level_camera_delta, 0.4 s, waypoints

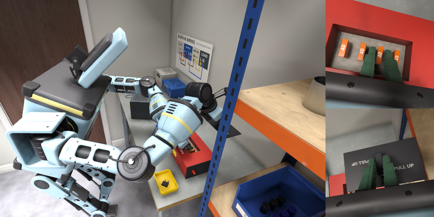R 254 418 584, 61 76 24, 35 1 -94, 13. L 159 664 694, 61 75 24, 36 0 -93, 16. Base. Camera 746, 1 52 85, 100 -2 0

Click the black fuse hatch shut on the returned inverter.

R496505505500499500487 L490465499501500501500 B500500500
